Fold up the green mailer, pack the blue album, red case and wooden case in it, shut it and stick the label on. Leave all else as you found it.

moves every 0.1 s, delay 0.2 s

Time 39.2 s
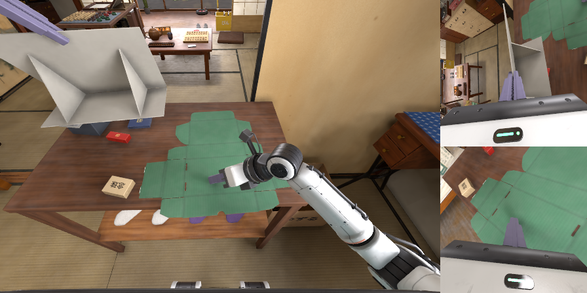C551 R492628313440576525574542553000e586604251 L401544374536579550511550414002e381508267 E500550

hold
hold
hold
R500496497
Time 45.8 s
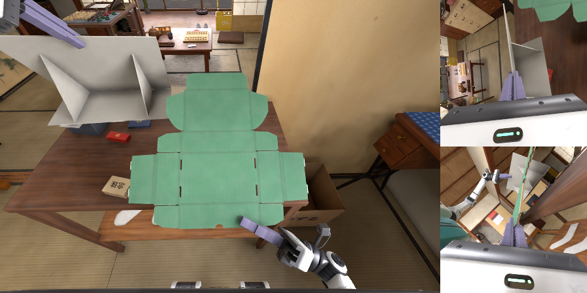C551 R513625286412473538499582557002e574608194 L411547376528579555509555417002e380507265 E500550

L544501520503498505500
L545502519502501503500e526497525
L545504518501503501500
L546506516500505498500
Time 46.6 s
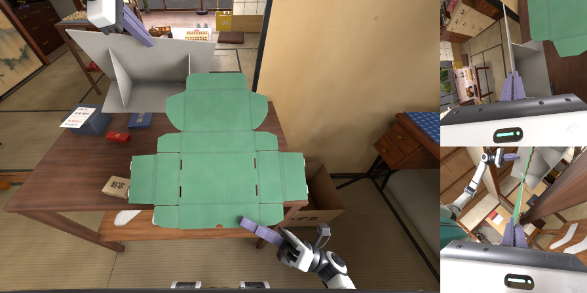C551 R513625286412473538499582557002e574608194 L451552391526578557503558418002e401505283 E500550

L547513506497510495500e531514519
L546514505497509496500e532516517
L546516504498508496500e533517517
L546519502498506496500e532516513
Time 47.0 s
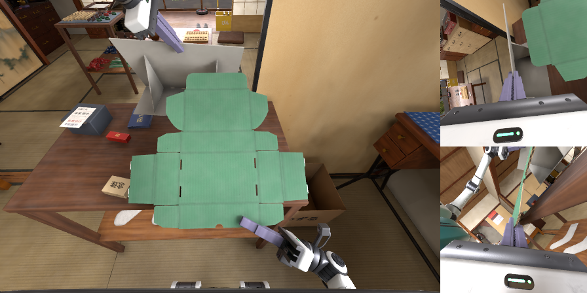C551 R513625286412473538499582557002e574608194 L472558394540579546494552415002e415511293 E500550

L542520501499504497500
L529516500500502499500
L514511500500501500500
L504509500
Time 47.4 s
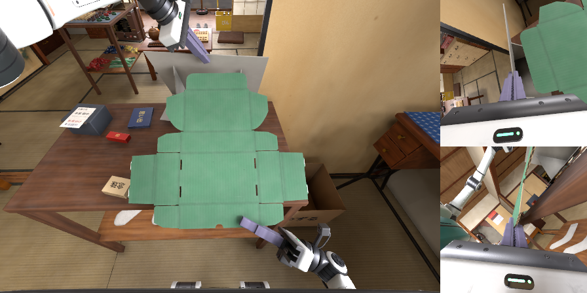C551 R513625286412473538499582557002e574608194 L492567394547579540489550414002e429519298 E500550

L501511500500500499527
L500509500
L500505500
L500503500
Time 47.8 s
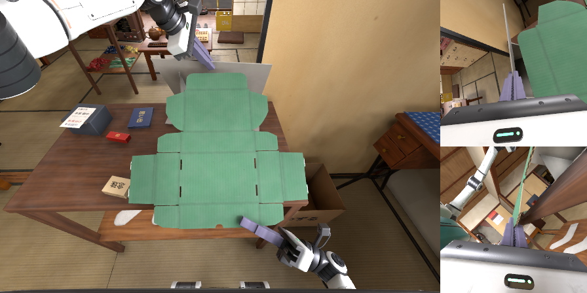C551 R513625286412473538499582557002e574608194 L494572394548579539489549414002e431522299 E500550

hold
hold
L499499499
L497495497501500500500
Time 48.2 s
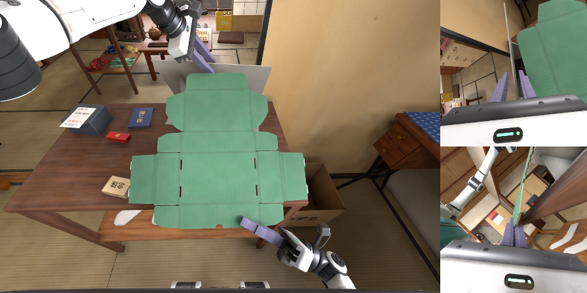C551 R513625286412473538499582557002e574608194 L494573395548579539489550414029e431523300 E500550

L493488495503500501500
L489481491505500501500
L488480489506500500500e469481488
L492487493e482488492
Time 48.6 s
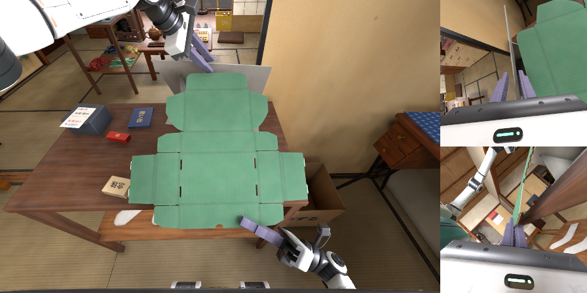C551 R513625286412473538499582557002e574608194 L492569393547578542489552415029e427520299 E500550

Le496496497
hold
L500500500
L499499498499500499496
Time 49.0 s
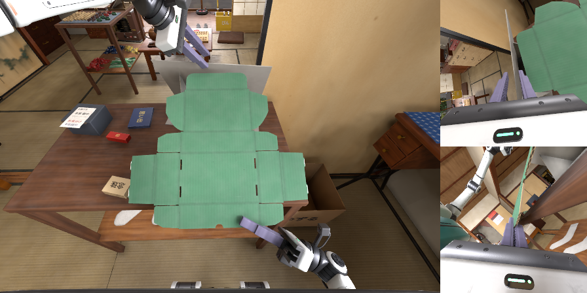C551 R513625286412473538499582557002e574608194 L489565390548576545489556418029e419515295 E500550

L498495493494498496500
L495492486489497492500
L492492483486496490500
L491494482485496489500
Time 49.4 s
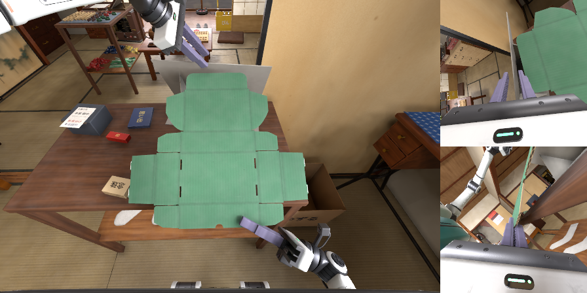C551 R513625286412473538499582557002e574608194 L488563388550576541493551414025e418515295 E500550

L490496481485497490500
L489497480485497490500
L489500480485497490500
L489502480484497490500
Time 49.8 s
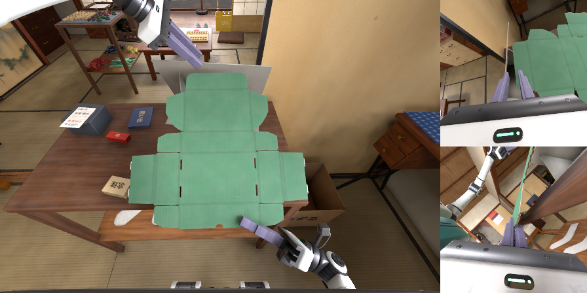C551 R513625286412473538499582557002e574608194 L484561380560575527504531405025e413517294 E500550

L488503479484497491500
L487505479485497491500
L487507478485497490500
L487509479484497490500e483521494
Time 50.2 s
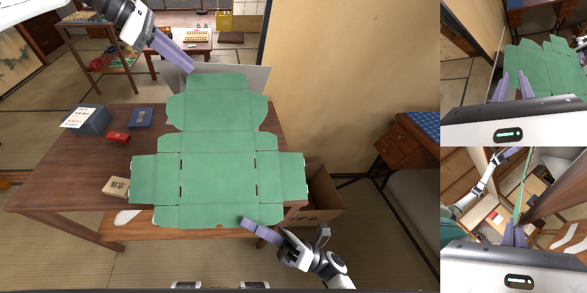C551 R513625286412473538499582557002e574608194 L479562371569571513512506401025e407520292 E500550

L487511478484497491500e483524494
L486512478485497491500e482524492
L486514478485497491500e483525491
Re500501501 L486516479484497491500e487528492
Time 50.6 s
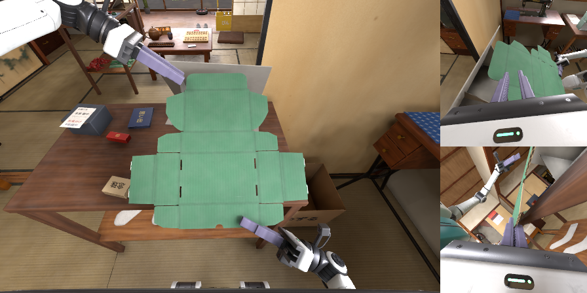C551 R513626286412473538499582557002e574608194 L473566362579562501517481403025e398529290 E500550

L486517479484498491500e489528492
L486519480484498491500e490529489
L485521481484498491500e493531490
L485522481485498491500e493528489
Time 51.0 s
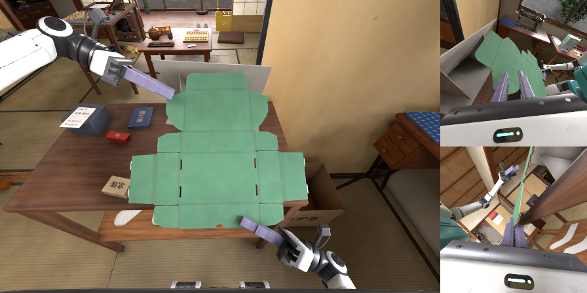C551 R513625286412473538499582557002e574608194 L466573352587549492516456412025e392540285 E500550

L485522483485498491500e495526488
L485521484484498491500e499527490
L485522486484497491500e501528492
L485521488484498491500e505525493
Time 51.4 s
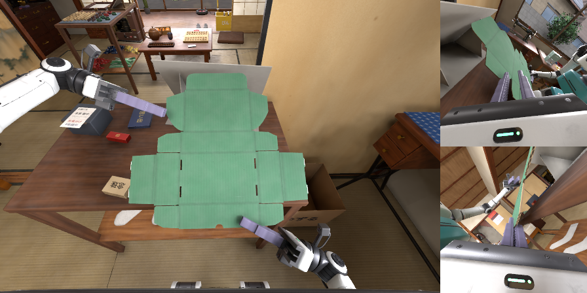C551 R513626286412473538499582557002e574608194 L460583345593534485512435425025e388553281 E500550

L485520489484498492500e508523496
L486519491485498492500
L489515494488498493500
L493509496491499495500
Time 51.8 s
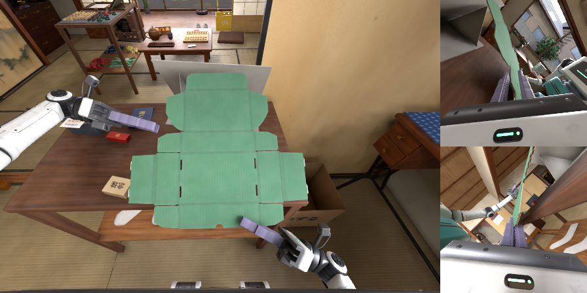C551 R513626286412473538499582557002e574608194 L453592339597518483505417444025e390565277 E500550

L496504498
hold
L500500500500500500500
hold
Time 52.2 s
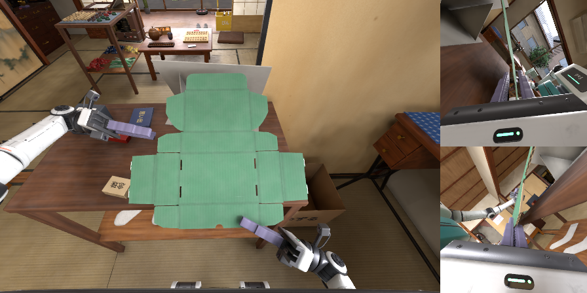C551 R513626286412473538499582557002e574608194 L450595338598510483500411454025e393569278 E500550

hold
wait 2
L516503497
L532506494e497514489
L539505493e500517489
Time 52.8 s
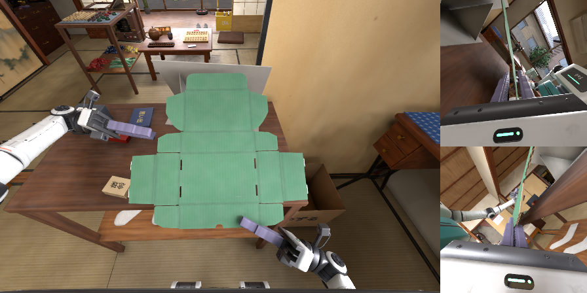C551 R513626286412473538499582557002e574608194 L450595338598509483500411454025e393569278 E500550

L538504494
L538504494
L536503494
L529502495
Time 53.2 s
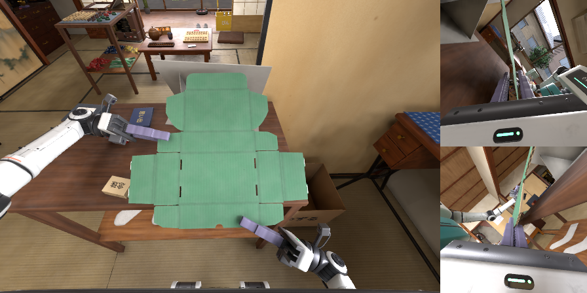C551 R513625286412473538499582557002e574608194 L465597335598510482500411453025e393574274 E500550

L521502496
L511502498
L503501500
hold
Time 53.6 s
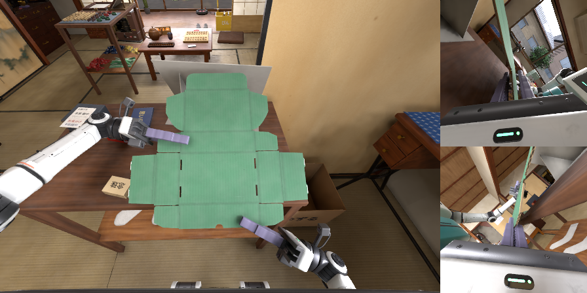C551 R513626286412473538499582557002e574608194 L478598333598510483500411454025e394578273 E500550

L500499500500500499492
hold
hold
hold
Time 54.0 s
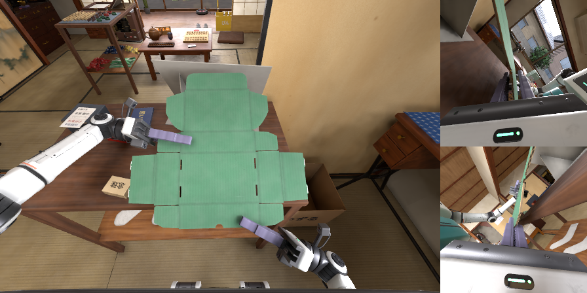C551 R513626286412473538499582557002e574608194 L479598333598509483500411454025e395578273 E500550

hold
L500501500500500500493
hold
L500500500499500500496
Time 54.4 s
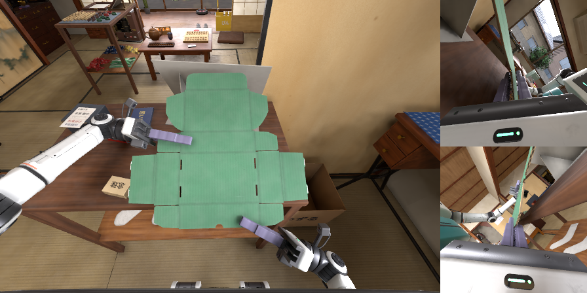C551 R513626286412473538499582557002e574608194 L479598333598509483500411454017e395578273 E500550

hold
L500500500500500500497
hold
hold
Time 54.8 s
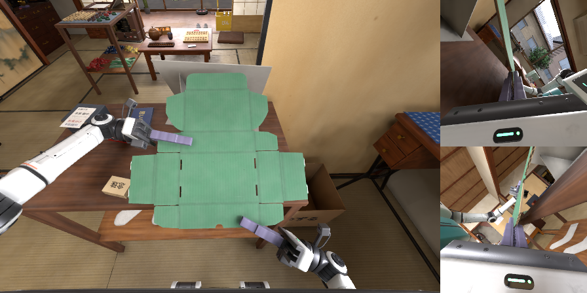C551 R513626286412473538499582557002e574608194 L479599333598509483500411454003e395578273 E500550

R500499500500500501500
R500499500496500501500 L500501501502500500500
R500498499492500500500 L500502501504500500500
R500498498487500500500 L500503502506500500500
R500497498483500500500e514490486 L500505502508500500500
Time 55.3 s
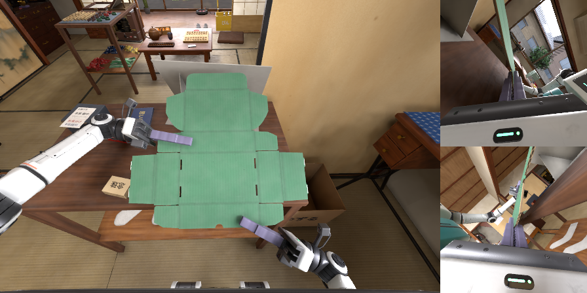C551 R513625286412474539499584555002e574607193 L479599333598509483500412453002e395578273 E500550

R500496499482500500500 L500505503509500500500
R501496500482500500500 L500505503509500500500
R500496501481500500500 L500505503509500500500
R500497501481500500500 L499506503509500501500
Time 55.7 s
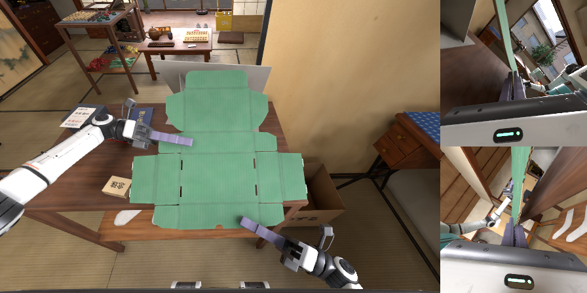C551 R513624285412484544500594534002e579603187 L479601334598511484500417444002e396579273 E500550

R500496501481500500500 L500506503510500501500
R501496502480500500500 L500506503510500501500
R500496503480500500500 L500506502509500500500
R500497503480500500500 L500506502509500500500
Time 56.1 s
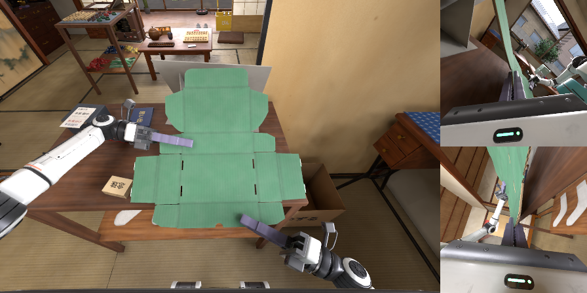C551 R513622286412497547500600507003e587599185 L479603335598513486500425434002e396579273 E500550

R500496504480500500500 L500505502510500501500
R500496504480500500500 L500505502510500501500
R500497505481500500500 L500506502509500500500
R500497506481500499500e535484531 L500507502509500500500
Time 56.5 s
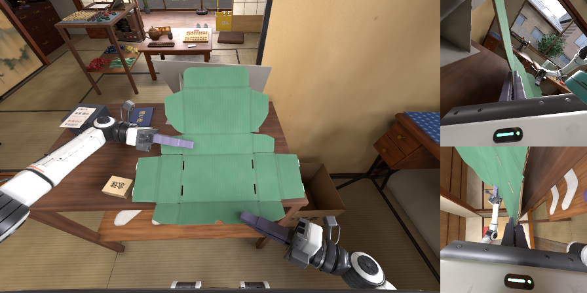C551 R513621287412511546500597477003e599594188 L479606336598515488501434425002e397580273 E500550

R500497506480500500500e534483535 L500506502509500501500
R500497506480500500500e529484536 L501507502509500501500
R500497507480500500500 L501507502510500501500
R500497507480500500500 L500506502510500501500
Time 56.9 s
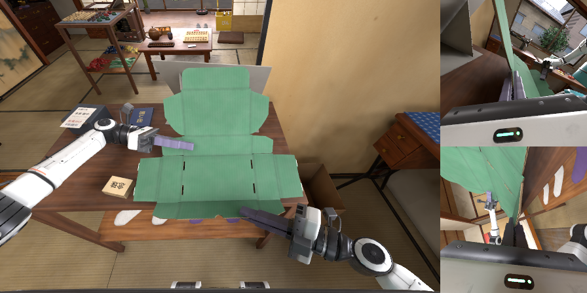C551 R513619289412524541501587451003e614587201 L479609337598517490501444417002e397581272 E500550

R500498508480500500500 L500506501509501500500
R500499508480500500500 L500507501509501500500
R500499508480500500500 L500507501509500500500
R499499508481500500500 L500506501509500501500
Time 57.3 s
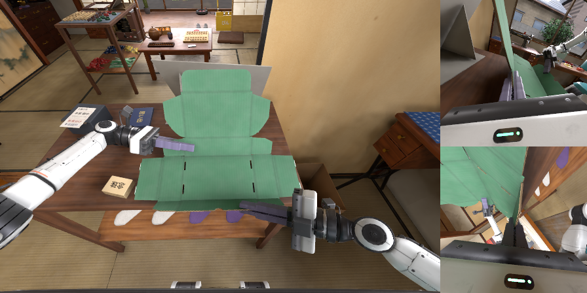C551 R513618293412535532501569428003e622582215 L479611338598518492501456410002e398583271 E500550

R499499509481501500500 L500506502509501501500e500499500
R499500509481501500500 L501507501509501500500
R500500510481500500500 L500507501509500500500
R500500510481500500500 L500507501509500500500
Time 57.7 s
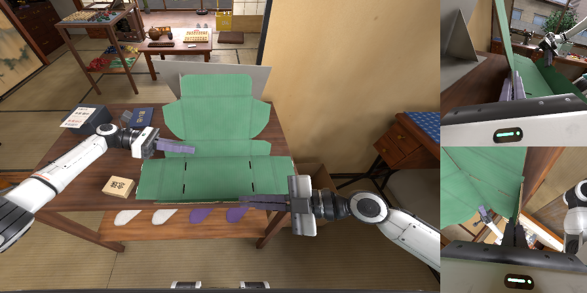C551 R513617296412543521501546411003e622583225 L479614339598520495501468405002e398583271 E500550

R499501510481501500500 L500507501509501500500
R499502510481501500500 L501506501509501500500
R499502510481501500500 L500507501509500500500
R499502510481501500500 L500507501509500500500
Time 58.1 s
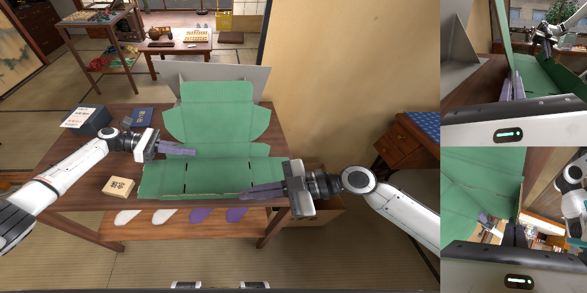C551 R513618301412548508502519402003e618585236 L479618339598520497501481402002e399585270 E500550

R500503510481501500500 L500507501509500500500
R500504510482501500500 L500507501509500500500
R500503508486501500500 L500506501507500500500
R500503506490501500500 L500504501505500500500
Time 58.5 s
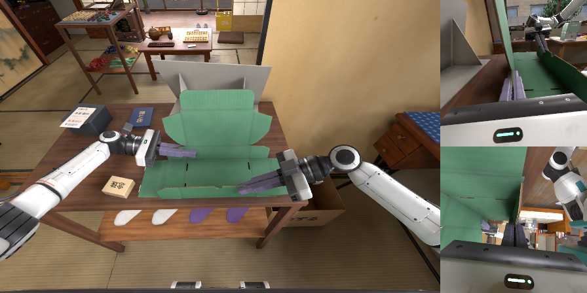C551 R513619305413548494502490401003e613587246 L479621340598521500501494400002e399587269 E500550

R500502503494501500500 L500502500503500500500
R500502502
L500501500501500500500
hold
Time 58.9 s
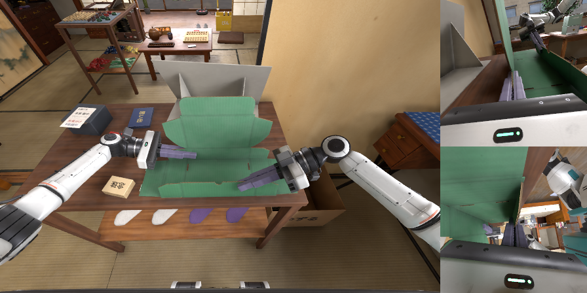C551 R513619308413547486501474404003e610588252 L479622340598521501501501400002e400588268 E500550

R500502501501500500535
R500503505
R500504509
R500505514502501500500
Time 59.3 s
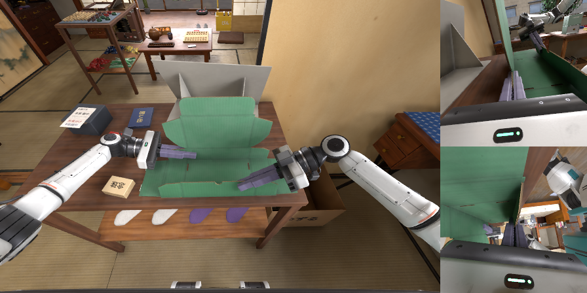C551 R513619308413547486501474404002e610588252 L479622340598521501501501400002e400588268 E500550

R500506516506501500500
R500507517511502501500 L502501497
R500507514514502502500
R500505510515502501500
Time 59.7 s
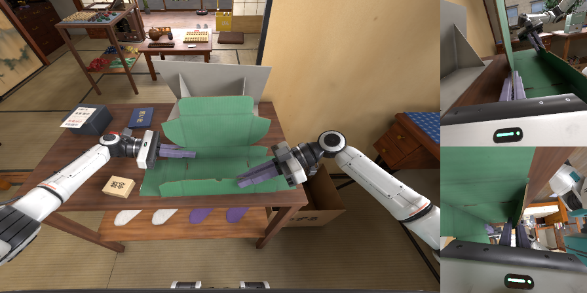C551 R513620312413547486503477403020e608588255 L479622341598520503503502400002e400588268 E500550

R501506509514502500500
R501506507511502500500
R501505504507501500500
R501501499
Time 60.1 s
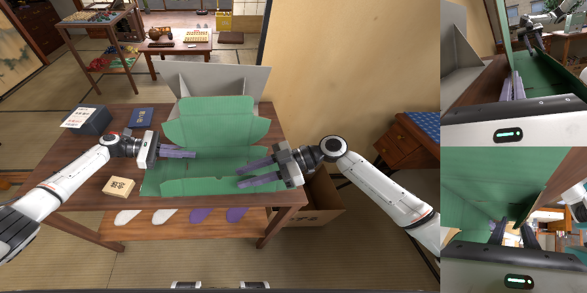C551 R513621316411546496502496400038e608590252 L479622341598521503503502400002e400588268 E500550

R502498494
R505496487502501499500
R511495483
R524498483
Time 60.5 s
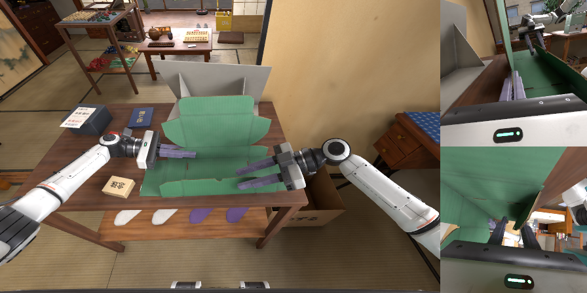C551 R514620312411546498502498400038e610589248 L479622341598520503503502400002e400588267 E500550

R536502486
R543503491
R543503498
R531510511
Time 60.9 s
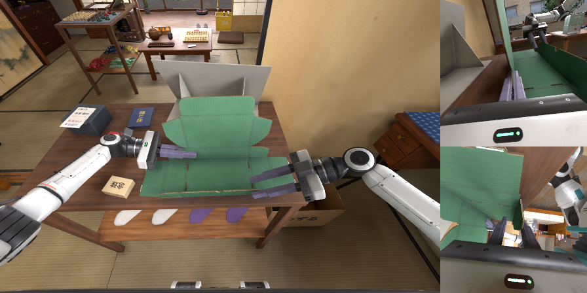C551 R525620306412547499501499400038e617586241 L479622340598520502502502400002e400588268 E500550

R517516523
R502510527
R491501526
R481495522
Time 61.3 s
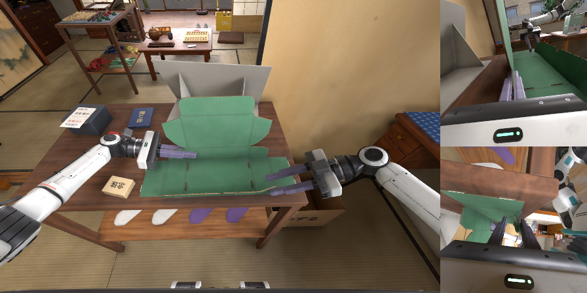C551 R536625313411546498502499400038e617585243 L479622340598520503502502400002e400588268 E500550

R474492516
R470492506
R468493497
R470497489
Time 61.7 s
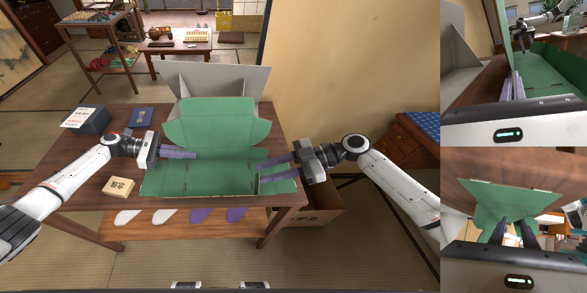C551 R528622320411547498502499400038e612587250 L479622340598520501501502400002e400588268 E500550

R474501484
R481504481
R488504483500500500462
R495503489
